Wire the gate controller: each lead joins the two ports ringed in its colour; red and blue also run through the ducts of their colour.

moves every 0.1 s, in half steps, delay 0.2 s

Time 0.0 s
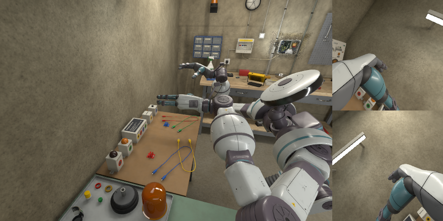C529 R535580530416508446447470579119t521486652i530630654m506630655e628684588 L505588441442524578581520554119t521514652i530370654m506370654e561613305

hold
R500496500e507492505 L500496500e504488498
R502488499e518476513 L502488499e514462493
R503476501e527458518 L504476498e524436490
R504466500e529448519 L504466500e527422491
R504456500e529438517 L504456498e528414493
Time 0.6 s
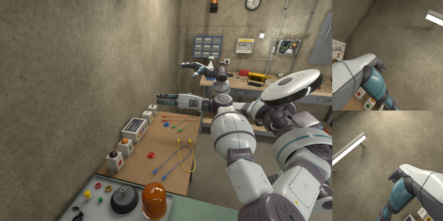C529 R535578530416507446447470579119t521486652i530630654m506630655e630679590 L505586441442524578582520554119t521514652i530370654m506370654e563607304

R502450499500500500500e526432516 L502450499e529410495
R500442500e521426516 L499440498500500500500e530406497
R500444500e517430512 L500444500e526414498
R502446499e515436508 L500446500e522422500
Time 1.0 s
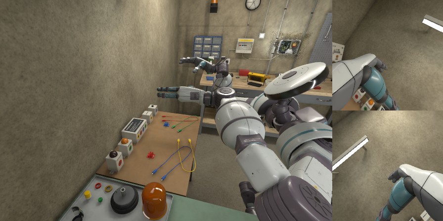C529 R535567530416507446447470579119t521486652i530630654m506630655e635665593 L506575441442523578581521554119t521514652i530370654m506370654e569589303

R502452499501500502500e516444505 L502452499e518428500
R500450500e514442506 L502448499e521426501
R500454500e511446504 L502452499e519432502
R503454501e510450502 L500456500498500501500e516436501
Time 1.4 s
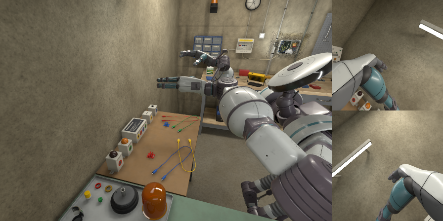C529 R535556529416507446447469579119t521486652i530630654m506630655e638653594 L506564441442523578582521554119t521514652i530370654m506370654e573573302

R503454501e512450501 L500454500e516436501
R500452500e513444503 L502450499e519432502
R500454500e512446501 L502452499e519434502
R502454499e512448501 L502454499e519434502
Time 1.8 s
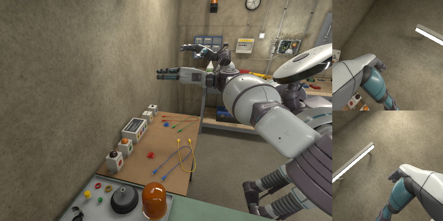C529 R536547529416507446447469579119t521486652i530630654m506630655e640642595 L506555441442523578581521554119t521514652i530370654m506370654e577560303

R504452500e513448500 L502452499501500502500e520432504
R503452501e515448499 L502452499e520430504
R502450499e517446498 L503452501e522428505
R502452499500500500500e517444498 L503452501e523426506
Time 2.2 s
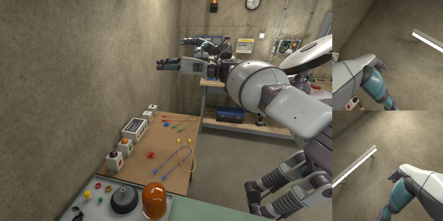C529 R536537530416506446447469579119t521486652i530630654m506630655e643631595 L507545441442522578581522554119t521514652i530370654m506370654e581546303

R502454499e519448497 L502454499e523428506
R501456502e519448497 L499456498e526428507
R498456501e518448496 L499456498e526428507
R496464502e521452494 L497464499499498498500e527432509
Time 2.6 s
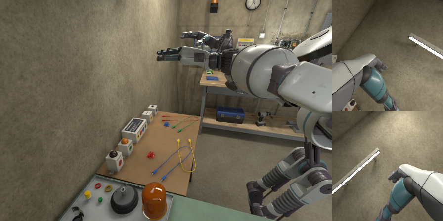C529 R537527529416506446447469579119t521486652i530630654m506630655e646620594 L507535441442522578581522554119t521514652i530370654m506370654e586531304

R496474500e525458492 L496474500e523438511
R494488501499500498500e523468493 L494488501499500498500e520450513
R492500502e518480496 L492502502498500496500e511470508
R489510501500500496500e506492499 L492510502e503490505
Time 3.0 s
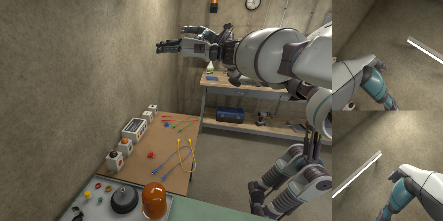C529 R536521529416506446447469579119t521486652i530630654m506630655e651612593 L506529441442523578581522554119t521514652i530370654m506370654e591519306

R494504501 L494504501e497500504
Le500500500
L504492498
hold
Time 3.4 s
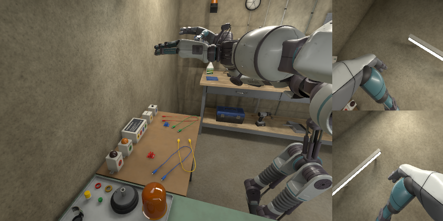C529 R534523530416508446446471579119t521486652i530630654m506630655e652611593 L505531441442524578582520554119t521514652i530370654m506370654e591518307

B503500501
B515499503
B531499506
B545499509
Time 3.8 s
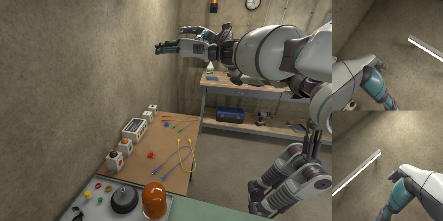C529 R534521529416508446447470579119t521486652i530630654m506630655e649611593 L505530441442524578581521554119t521514652i530370654m506370654e589518306

L475510503501500497500 B551499510
B548498509
B537499507
B519499504
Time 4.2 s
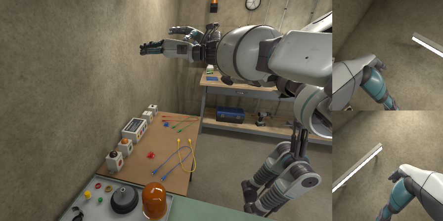C529 R509523529418509444444471578119t521486652i530630654m506630655e627611595 L482532440440524576580520557119t521514652i530370654m506370654e574518307

L530484498
hold
hold
hold
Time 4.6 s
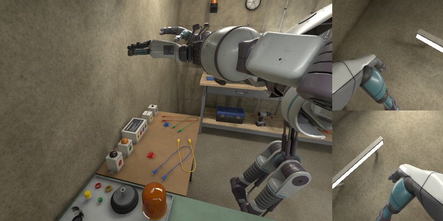C529 R506521529418508443444470577119t521486652i530630654m506630655e621610596 L480530439439524576580520557119t521514652i530370654m506370654e570518307

hold
hold
hold
hold
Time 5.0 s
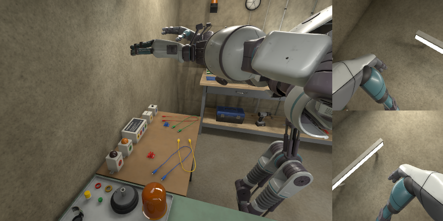C529 R505523529418508443444471577119t521486652i530630654m506630655e621611596 L479531440439524576580520557119t521514652i530370654m506370654e570518308

hold
hold
hold
R493504499497498499500
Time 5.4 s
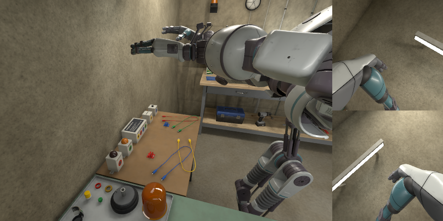C529 R507522529418508443444470577119t521486652i530630654m506630655e621611596 L481530439439524576579520557119t521514652i530370654m506370654e570518307

R498504495496496500500
R503504488493492499500
R505508482490488498500e504506498
R504512479485486496500e506506499
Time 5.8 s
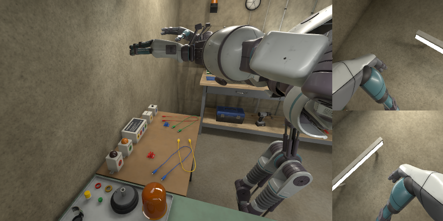C529 R506523527420507441441473576119t521486652i530630654m506630655e621612595 L479530439439524576580520557119t521514652i530370654m506370654e570518308

R501516473480482496500e505510498
R503518468475478494500e505516496
R504522465473474493500e506520495
R510518463468472492500e509520496
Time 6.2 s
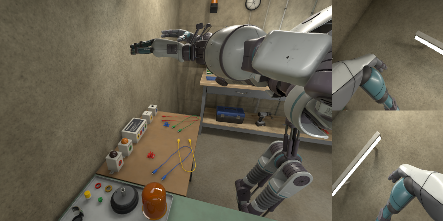C529 R507526521429499429430487570119t521486652i530630654m506630655e622614595 L480530439439524576579520557119t521514652i530370654m506370654e570518308

R515518460465470490500e511522495
R519516460459468488500e511524495
R520516462455466488500e515526493
R522516466450464486500e516528493
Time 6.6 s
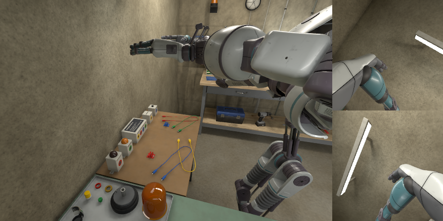C529 R510528513443486419418506557119t521486652i530630654m506630655e623618594 L480530439439524576579520557119t521514652i530370654m506370654e570518307

R524510470446462483500e518528492
R526508475443462480500e520530491
R529502482438462480500e522532490
R531502490433460478500e525534491
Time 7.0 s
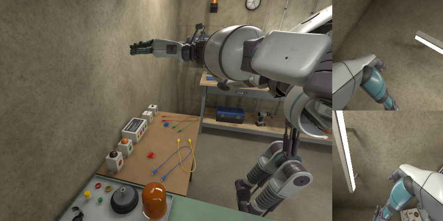C529 R516530507461460417409533526119t521486652i530630654m506630655e627625592 L480530439439524576579520557119t521514652i530370654m506370654e570518308

R529500500429460475500e526536490 L500500500
R525498511427460474500e527536488
R523496522423462471500e531536486
R518500536421462470500e535536486
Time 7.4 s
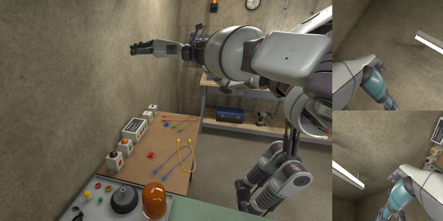C529 R522528507472428436416550480119t521486652i530630654m506630654e632632590 L480530439439524576579520557119t521514652i530370654m506370654e570518307

R513504549416462470500e535538486
R506510561413464467500e536538484
R499520571412464465500e539540480
R496526579410466466500e541538479
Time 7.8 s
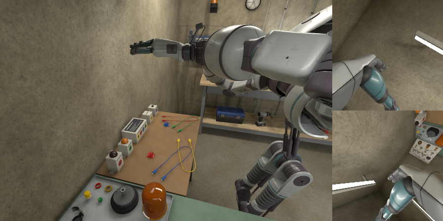C529 R525528518465409477440541432119t521486652i530630654m506630654e640639587 L480530439439524576580520557119t521514652i530370654m506370654e570518307

R490540586409468464500e543538478
R487554587407470465500
R485564588407472465500e546532481
R482578587407474465500e548528480
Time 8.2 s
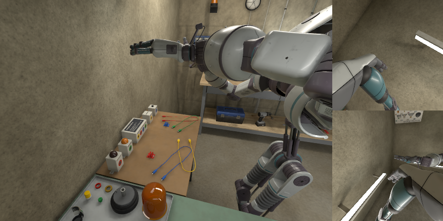C529 R521538540439425527467492406119t521486652i530630654m506630654e649645584 L480530439439524576580520557119t521514652i530370654m506370654e570518307

R481596590402474463500e553528481
R485608584402478463500e554524480
R490612570407482465500e553520481
R495618562410486466500e551516481
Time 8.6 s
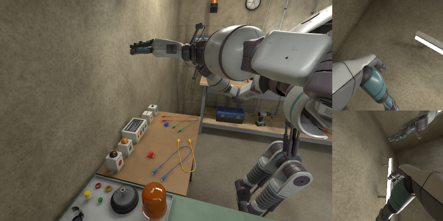C529 R517556556420465549475447419119t521486652i530630654m506630654e659651580 L480530439439524576580520557119t521514652i530370654m506370654e570518307

R499626551413488467500e552514483
R505630544415492468500
R511626534418494469500
R518624525420496468500
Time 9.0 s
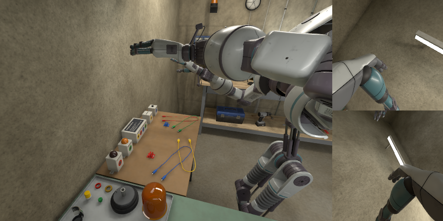C529 R516584567413516546464415461119t521486652i530630654m506630654e670654576 L480530439439524576580520557119t521514652i530370654m506370654e570518307

R523626518423500467500
R523626518425504466500e542498490
R525630522427508465500e538498492
R528628523430512466500e532498492
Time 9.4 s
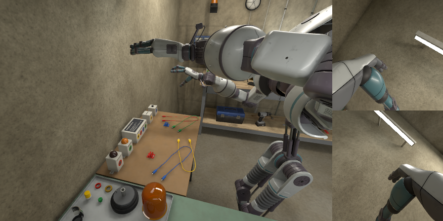C529 R521611571421556525445417508119t521486652i530630654m506630654e680656573 L480530439439524576580520557119t521514652i530370654m506370654e570518307

R532628518433514464500e528500494
R535614510440516465500e524498496
R538602507446516467500e522496495
R539592500451514469500e520496495
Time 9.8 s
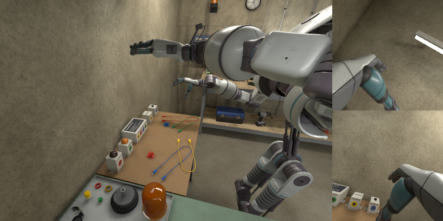C529 R528638573438578498430446547119t521486652i530630654m506630654e686656571 L480530439439524576579520557119t521514652i530370654m506370654e570518307

R540580497457512473500e518496496
R537570494462512475500e516496497
R532556494469512479500e513496499
R528542494474510481500
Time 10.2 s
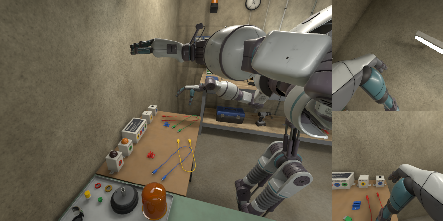C529 R536656572453585476428478566119t521486652i530630654m506630654e691655569 L480530439439524576580520557119t521514652i530370654m506370654e570518308

R525540493479506483500
R517524494484504490500
R512516497490504493500
R508510499496502495500
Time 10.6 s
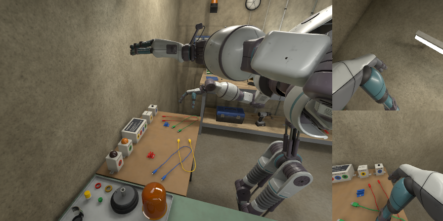C529 R541663570460585465430497572119t521486652i530630654m506630654e692655569 L480530439439524576579520557119t521514652i530370654m506370654e570518307

hold
hold
hold
Ri499500500m500495500
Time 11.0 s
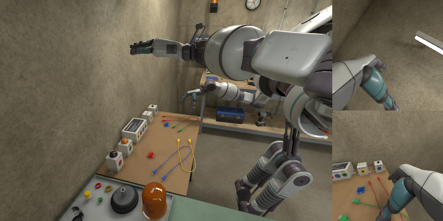C529 R542665570461585464431500572119t521486652i530630654m506630654e693655568 L480530439439524576579520557119t521514652i530370654m506370654e570518308

Ri497500500m500471496
Ri494500499m501439476
Ri493500499m502437452
Rm502459448
Rm502484468
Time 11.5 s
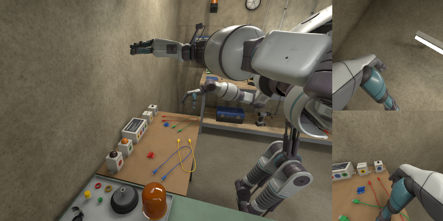C529 R542665570461585464431500572093t521486652i524629653m507570630e693655569 L480530439439524576579520557119t521514652i530370654m506370654e570518308

Rm501496489
Rm500498493
hold
hold
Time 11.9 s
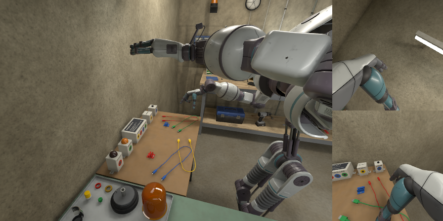C529 R542665570461585464431500572086t521486652i522629653m508555595e693655569 L480530439439524576579520557119t521514652i530370654m506370654e570518308

hold
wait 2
R491508491500502500500t500502500i500491502
R480516480t500505501i500488502
R473522475498502501500t500508501i500486501
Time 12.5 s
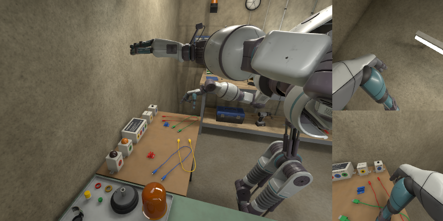C529 R541665568461585464432500573081t522488652i522624654m508554593e692656568 L480530439439524576579520557119t521514652i530370654m506370654e570518308

R472522473t500509501i500489500
R472524471t500510500i500490500
R472524473t500510500i500490499
R472526473t500511500i500489493
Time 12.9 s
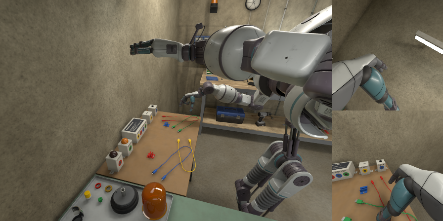C529 R536669564461584464432500573064t522498653i522611654m508554593e687660566 L480530439439524576579520557119t521514652i530370654m506370654e570518308

R475526474500502500500t500511500i501489487
R475528474t500510497i502490484
R475528474t501511490i503491488e477514488
R475530474t502511483i502491494
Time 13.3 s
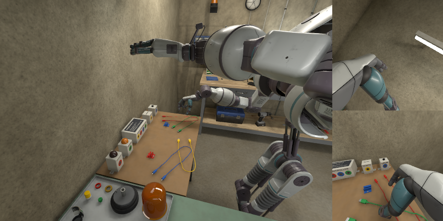C529 R531675558461584464432500574043t522511653i523595641m508554593e682664563 L480530439439524576579520557119t521514652i530370654m506370654e570518308

R476530476t502509483i502491498
R477534478t501508489i501494499
R478532479t500509496i500495500
R479536479t500509499i500497500
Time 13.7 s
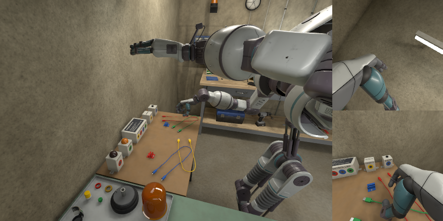C529 R526681553461584464432500574024t524524634i526584635m508554593e678667560 L480530439439524576579520557119t521514652i530370654m506370654e570518308

R482538480500502500500t500507500
R483538481t500502500
R486540484t500501500i500499500
R488538488t500502500
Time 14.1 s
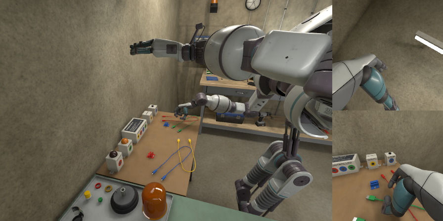C529 R521689549460584464433500574014t524533633i526581635m508554593e674671555 L480530439439524576579520557119t521514652i530370654m506370654e570518308

R491532491t500501499i500497499
R494520496t501505498i501494498m501500497
R497508499t500499500i500499500m501500500
Rt500501501i500502501m500500501
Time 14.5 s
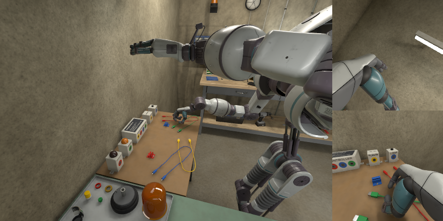C529 R520695547460584464433500574011t524535633i526579634m508554592e673674552 L480530439439524576579520557119t521514652i530370654m506370654e570518308

hold
hold
R491504489502502499500 L500500500
R480508476501504497500
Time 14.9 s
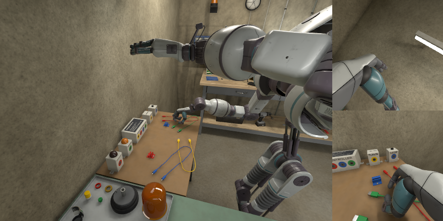C529 R520695547460584464433500574011t524536634i526580635m508554593e673674552 L480530439439524576579520557119t521514652i530370654m506370654e570518308

R470512463
R467512460500504500500e464522470
R472518467502504499500e472520473
R481520478e483516477
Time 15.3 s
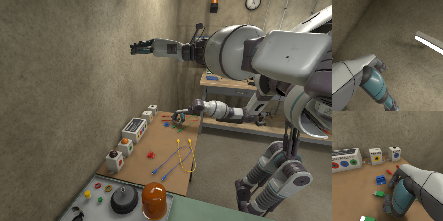C529 R514697541460585465435501576011t524536634i526580635m508554593e667678547 L480530439439524576579520557119t521514652i530370654m506370654e570518308

R491524491500502500500e495510485
R498522496
R502516499
Rt499499500
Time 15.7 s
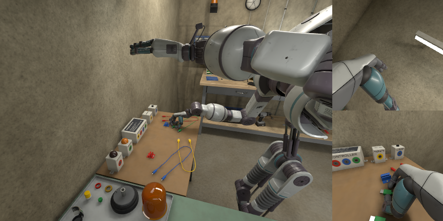C529 R512701538460585466436500577010t525536633i526580635m508554593e665680543 L480530439439524576579520557119t521514652i530370654m506370654e570518308

hold
Ri499500500
Rt498500501i499499501
Rt499504501i500496501
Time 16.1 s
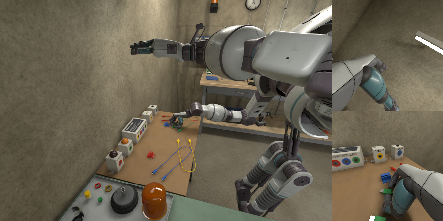C529 R512701538459585466436500577010t525536632i526580635m508554593e665680543 L480530439439524576579520557119t521514652i530370654m506370654e570518308

hold
Ri500495500
Ri501495500
Rt499502500
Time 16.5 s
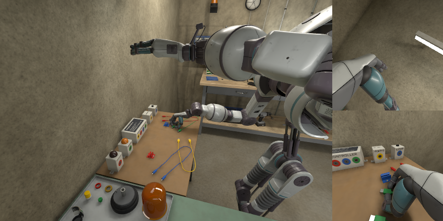C529 R512701538459585466436500577006t525539633i526577635m508554593e665680543 L480530439439524576579520557119t521514652i530370654m506370654e570518308

Ri500496500
Rt499501499i500498499m500500499
Rt499508497i501492496m500500497
Rt501514494i503487493m500499496
